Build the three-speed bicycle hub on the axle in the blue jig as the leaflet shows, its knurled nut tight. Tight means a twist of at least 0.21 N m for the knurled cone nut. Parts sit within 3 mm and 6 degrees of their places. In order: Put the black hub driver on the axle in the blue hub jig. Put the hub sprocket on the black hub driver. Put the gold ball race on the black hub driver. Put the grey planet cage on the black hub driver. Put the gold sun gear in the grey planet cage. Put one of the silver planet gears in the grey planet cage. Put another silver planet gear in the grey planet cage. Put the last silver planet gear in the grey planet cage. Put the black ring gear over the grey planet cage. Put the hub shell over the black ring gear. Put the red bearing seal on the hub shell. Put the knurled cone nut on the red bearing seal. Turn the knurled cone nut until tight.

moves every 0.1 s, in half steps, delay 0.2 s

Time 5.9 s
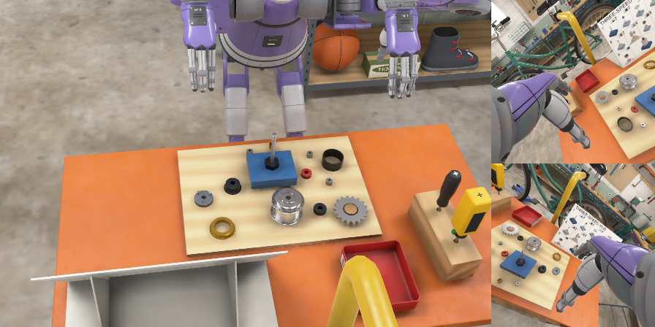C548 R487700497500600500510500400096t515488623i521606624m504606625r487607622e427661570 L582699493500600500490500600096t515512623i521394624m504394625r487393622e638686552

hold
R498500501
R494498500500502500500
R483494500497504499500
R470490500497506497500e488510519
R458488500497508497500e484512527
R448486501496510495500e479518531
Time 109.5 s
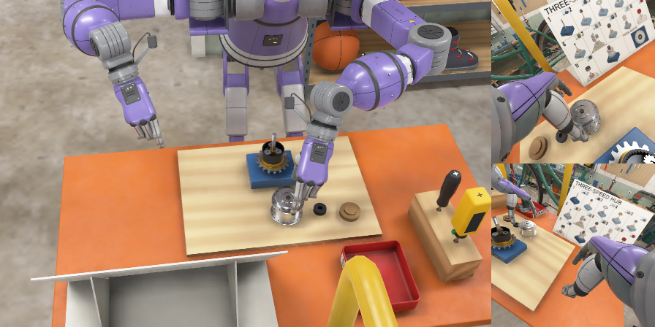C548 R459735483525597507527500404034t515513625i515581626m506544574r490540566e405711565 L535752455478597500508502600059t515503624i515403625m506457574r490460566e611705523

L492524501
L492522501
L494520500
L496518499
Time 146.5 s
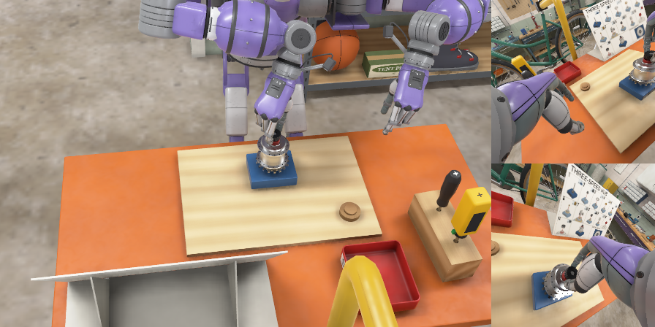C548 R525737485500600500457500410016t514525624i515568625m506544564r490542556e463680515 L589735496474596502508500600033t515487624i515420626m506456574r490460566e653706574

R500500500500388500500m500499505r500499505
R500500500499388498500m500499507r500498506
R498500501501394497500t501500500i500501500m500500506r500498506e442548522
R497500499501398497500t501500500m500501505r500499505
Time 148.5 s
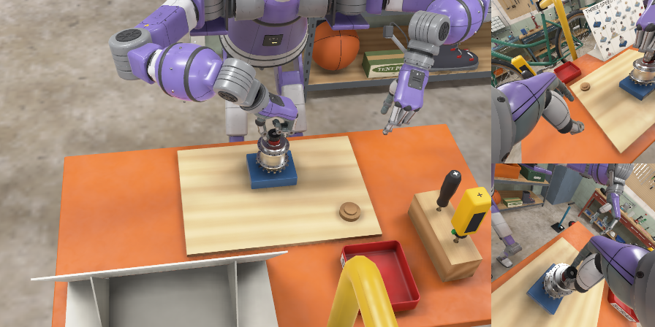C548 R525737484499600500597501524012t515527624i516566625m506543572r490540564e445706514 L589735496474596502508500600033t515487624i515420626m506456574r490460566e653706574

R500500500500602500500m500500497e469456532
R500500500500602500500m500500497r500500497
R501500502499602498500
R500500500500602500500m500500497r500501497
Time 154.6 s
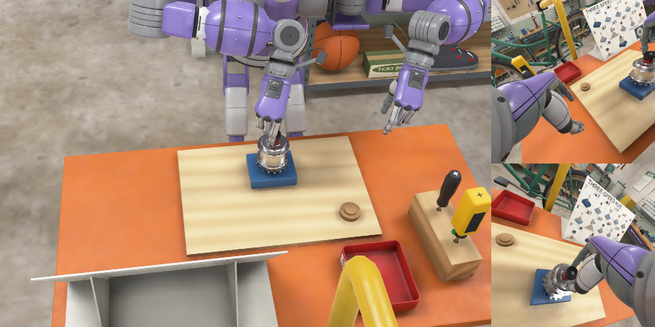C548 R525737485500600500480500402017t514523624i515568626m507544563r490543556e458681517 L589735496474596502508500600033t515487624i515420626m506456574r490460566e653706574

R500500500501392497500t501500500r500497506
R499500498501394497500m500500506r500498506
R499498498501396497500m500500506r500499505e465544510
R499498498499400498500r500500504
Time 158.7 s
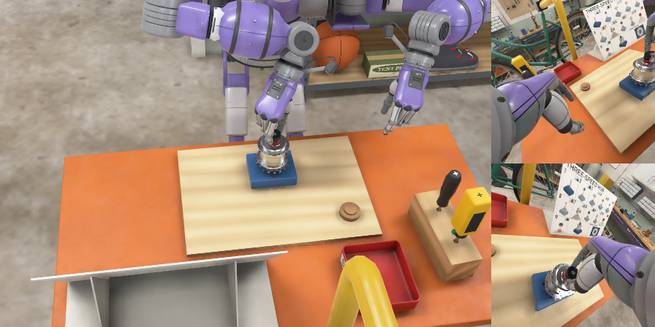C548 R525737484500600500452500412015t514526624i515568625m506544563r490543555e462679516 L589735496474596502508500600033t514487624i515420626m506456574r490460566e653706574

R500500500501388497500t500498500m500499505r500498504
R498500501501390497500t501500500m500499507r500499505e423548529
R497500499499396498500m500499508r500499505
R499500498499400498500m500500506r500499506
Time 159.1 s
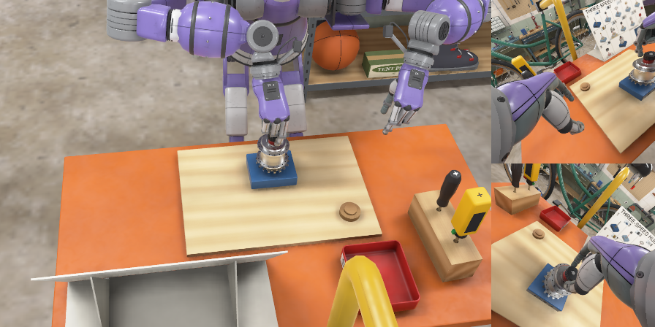C548 R525737485499600501533501405020t514522624i515571625m506544564r490543556e442687521 L589735496474596502508500600033t515487624i515420626m506456574r490460566e653706575

R501500497501398497500m500500502
R501500497502400499500m500500502r500499504e510572473
R500502500502392499500m500501502
R500504500502388499500
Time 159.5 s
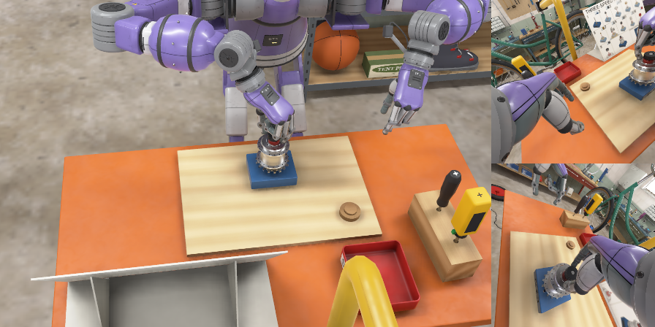C548 R525737485499600499588500453019t514522624i515571625m506543572r490541564e435696523 L589735496474597502508500600033t515487624i515420626m506456574r490460566e653706574

R502500499502386499500
R503500501502412499500t501504500i500495500
R501500502502456499500
Ri500495500
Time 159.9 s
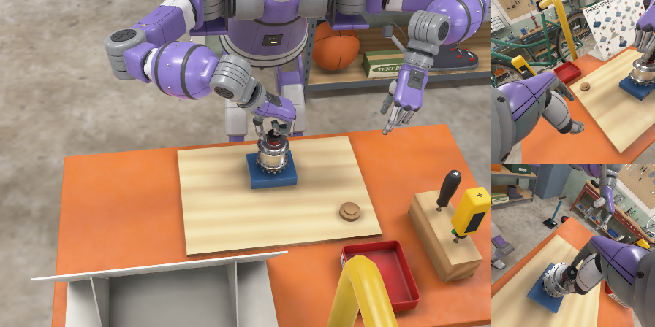C548 R524737484500600499595500531020t514522624i515571625m506544574r490541566e445707514 L589735496474597502508500600033t515487624i515420626m506456574r490460566e653706574

Rt500499500
R500500500501502502500t500504499i500494498
Rt501510498i501489497m500500497r500500497
R500500500501526502500t501514497i502486496
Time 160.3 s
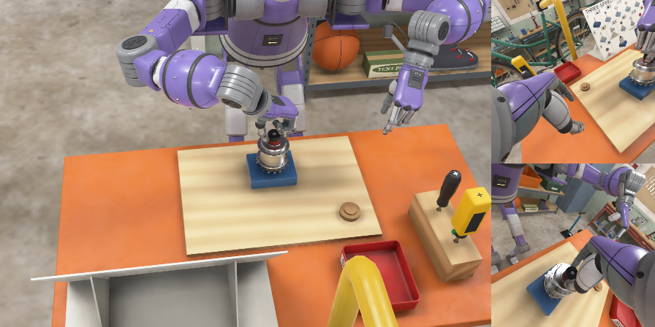C548 R525737485501600500587499549016t515525624i515568626m506544574r490541566e449709512 L589735496474597502508500600033t515487624i515420626m506456574r490460566e653706574

R500500500500570500500m500500497r500500497e445484530
R498500501498600501500t501514497i502486496m500500497r500500497
R498500501498610501500m500500497
R500500500499606498500m500500497r500500497
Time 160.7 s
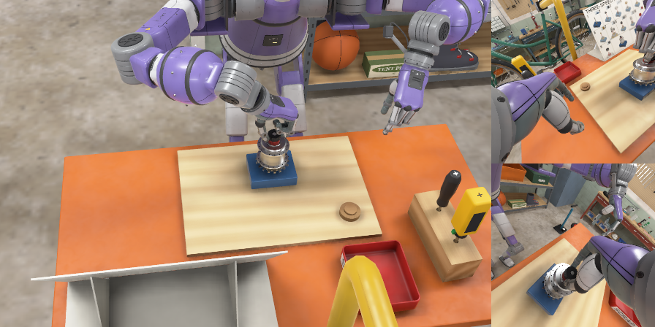C548 R525737485499600500596501528013t515526624i515566625m506544571r490541563e445707515 L589735496474596502508500600033t515487624i515420626m506456574r490460566e653706574

R500500500499606498500t502512497m500500497r500500497
R500500500499606498500e493456515
R500500500500604500500m500500497r500501498
R500500500500606500500
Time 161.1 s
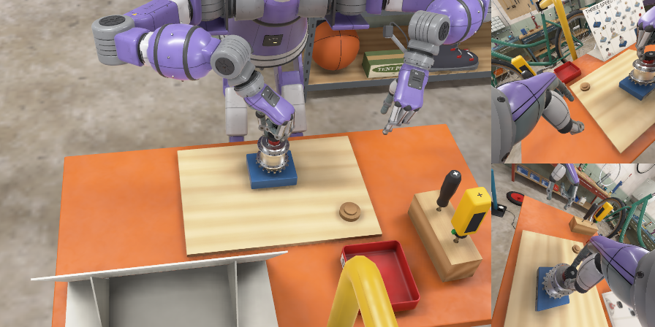C548 R525737485499600500587501451013t514527624i515566625m507544567r490541559e435701522 L589735496474596502508500600033t515487624i515420626m506456574r490460566e653706574

R500500500498612501500m500500497r500501498
R500500500498614501500e584454467
R500500500499614503500
R500500500499614503500m500501499r499501500e604462470
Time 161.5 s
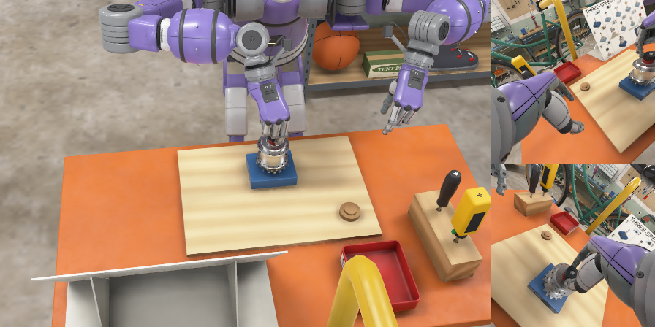C548 R525737485501600501528501404013t515527624i515566625m507544564r490542557e442692519 L589735496474597502508500600033t515487624i515420626m506456574r490460566e653706574

R503500501499614503500e608458482
R503500501499604503500t501509498i501491498r500501500e595454494
R501500502501562502500t501503499i501497499m500499500r501500500
R500500500501508502500t501499500i500501500r501499500
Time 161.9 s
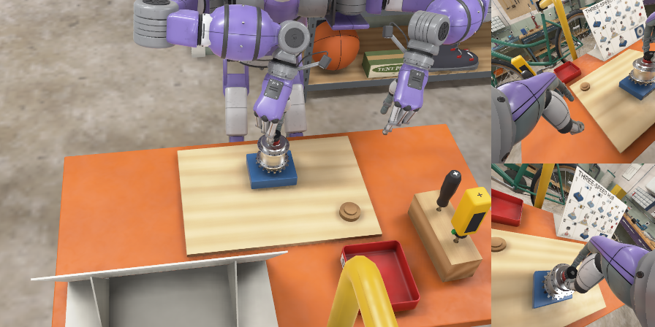C548 R524737484501600500448501415013t514527624i515566625m507545562r490543556e462683514 L589735496474597502508500600033t515487624i515420626m506456574r490460566e653706574

R500500500501452502500t501498500i500501500e467496509
R500500500501410502500t501498500i500501500
R500500500500390500500t500498500i500502500
R500500500500388500500t500498500i500503500m500500503r500499502e397528527
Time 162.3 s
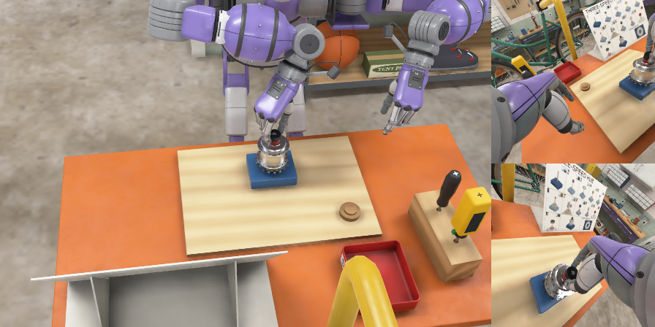C548 R525737484500600500438500422015t514525624i515567625m507544563r490542556e466680515 L589735496474597502508500600033t515487624i515420626m506456574r490460566e653706574

R500500500500384500500m500500504r500499503
R499500503500388500500m500499506r500499505
R498500501501390497500i500501500m500500506r500499505e425550528
R499500498501396497500m500500506r500500505
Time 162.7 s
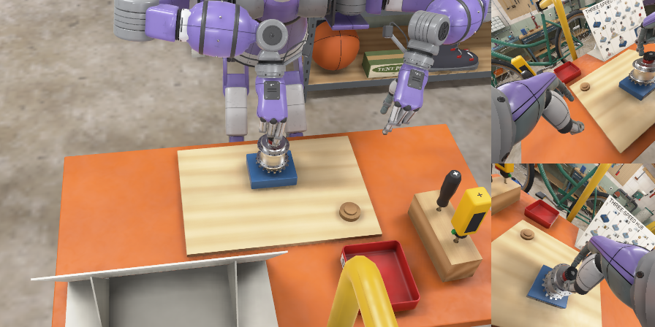C548 R525737485499600500513500401019t515523624i515570625m507544565r491541558e446685519 L589735496474596502508500600033t515487624i515420626m506456574r490460566e653706574

R499498498501396497500m500500505r500500504
R499500498501400497500m500500502
R499500498501398497500m500500502r500500502e513556476
R500500500500392500500
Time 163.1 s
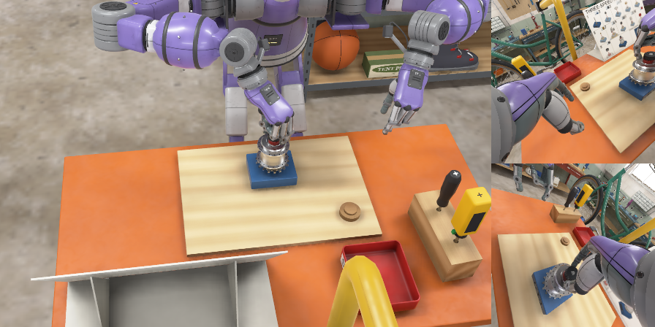C548 R525737485499600500579501439019t515523624i515571625m507543572r491540564e435695523 L589735496474596502508500600033t515487624i515420626m506456574r490460566e653706575

R502502499502386499500
R502502499502386499500
R503500501502414499500t501504500i500495500e562508466
R501500502502460499500
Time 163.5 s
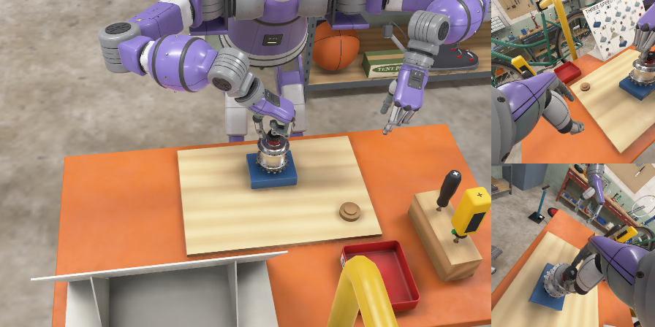C548 R524737484499600499599501512019t515523624i515571625m507543574r491540566e441705517 L589735496474597502508500600033t515487624i515420626m506456574r490460566e653706574

R498498501500490500500i500495500
Rt500498500i500495500
Rt500502500i500496499
R502500499501502502500t500508499i501491498m500500498r500500498
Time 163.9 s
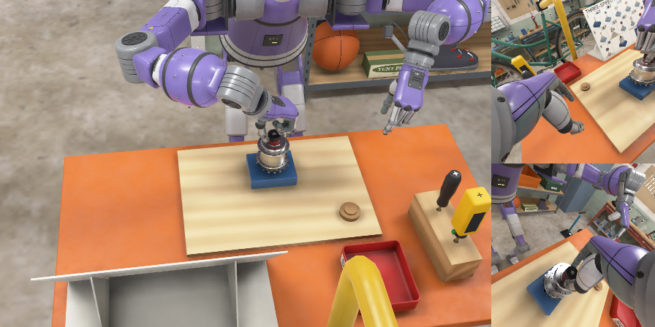C548 R525737485501600500587500549015t515526624i515568626m507543574r491540566e449706513 L589735496474597502508500600033t515487624i515420626m506456574r490460566e653706574

R500502500501530502500t501510498i502491497m500500497r500500497
R500502500500574500500m500500497
R498500501500602500500t501506499i501494499m500500497r500500497
R498500501500610500500t502507499i500493499m500500497r499500497e437468545
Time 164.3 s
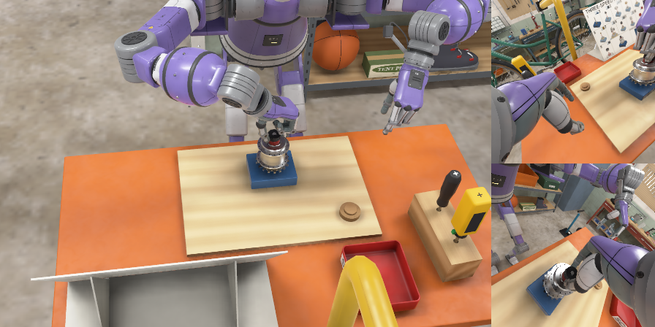C548 R525737484500600500591500541013t515526624i515565625m507543572r491540564e447706513 L589735496474596502508500600033t515487624i515420626m506456574r490460566e653706574

R500500500499606498500t502509498i500490497m500500497
R500500500499602498500t503511498i501488497m500500497r500500497
R500500500499602498500t503513497i502487496m500500497
R500500500498602501500t503514496i502486496m500500497r500501497e519452500
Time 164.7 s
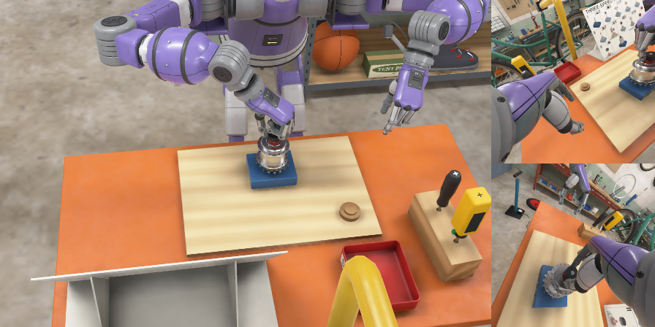C548 R525737485499600500595501468012t514527624i515565625m507543569r490540561e436701521 L589735496474596502508500600033t515487624i515420626m506456574r490460566e653706574

R500500500498604501500m500500497
R500500500500608500500r500501498
R500500500500612500500t503513497m500501498r500501499e583454469
R502500499499614503500
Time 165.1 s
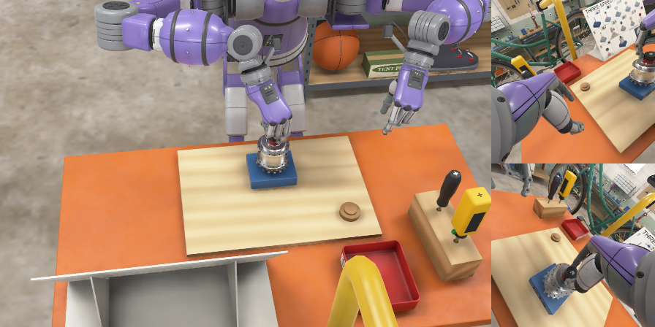C548 R525737485500600501548501412012t514527624i515565625m507543565r490541557e439692522 L589735496474597502508500600033t515487624i515420626m506456574r490460566e653706574

R502500499499616503500e606462470
R500500500499616503500
R501500502499604503500t503510498i501490498r500501500e598468489
R503500501499566503500t501504499i500497499r500501500
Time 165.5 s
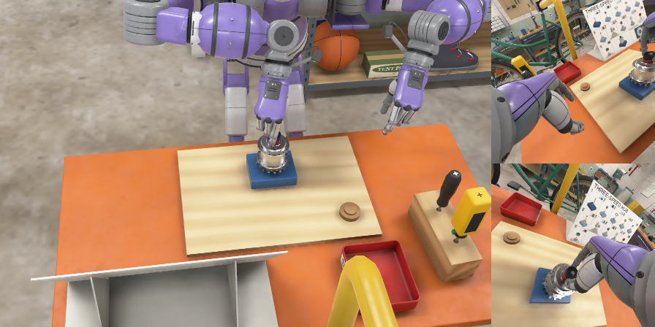C548 R525737484501600501467501405012t514527624i515565625m507544563r490542556e457684515 L589735496474597502508500600033t515487624i515420626m506456574r490460566e653706574

R503500501501516502500t500499500i500501500r500499500e522484503
R500500500503458501500i500501500r500499500
R500500500501414502500t500498500i500501500
R498502501500392500500t500497500i500501500e404516523
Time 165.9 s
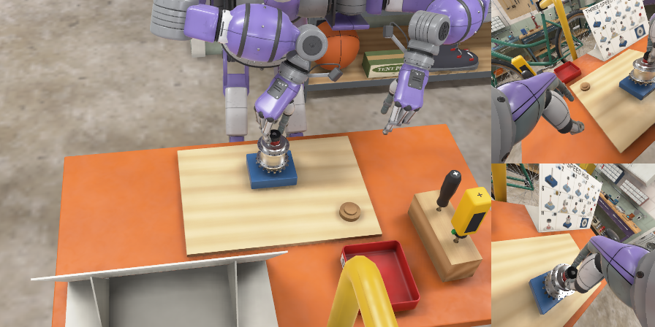C548 R525737484500600500428500431014t514527624i515567625m507544563r490543556e469679514 L589735496474597502508500600033t514487624i515420626m506456574r490460566e653706574

R498500501500388500500t500497500i501502500
R500498500500388500500i500503500m500500501r500500501
R500500500499394498500m500499506r500499505e411546529
R499500498499434498500r500499505
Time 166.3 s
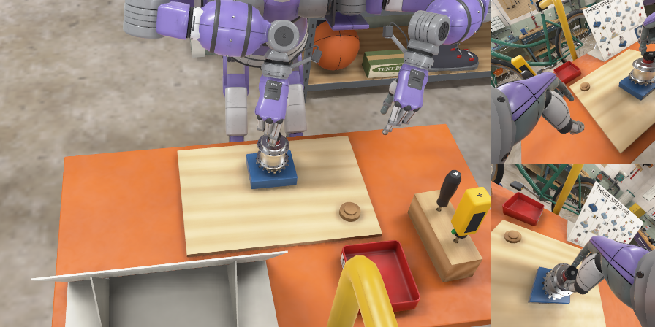C548 R525738485499600500490500400018t514523624i515568625m507544563r490542556e452682518 L589735496474596502508500600033t515487624i515420626m506456574r490460566e653706574

R499498498499474498500t501500500m499500506r500499506
Rm499500506r500499505
R500500500
Rm500500502r500500502
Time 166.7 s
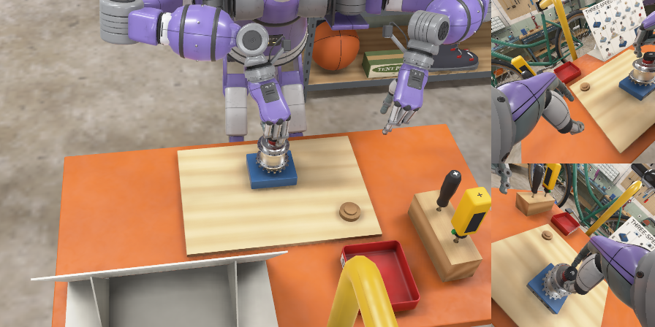C548 R525737484500600499541500409020t514522624i515571626m507543569r490541562e440688522 L589735496474597502508500600033t515487624i515420626m506456574r490460566e653706574

Rm500500501r500500501
R500500500500492500500
R500500500502456499500
R500500500503420501500m500501501
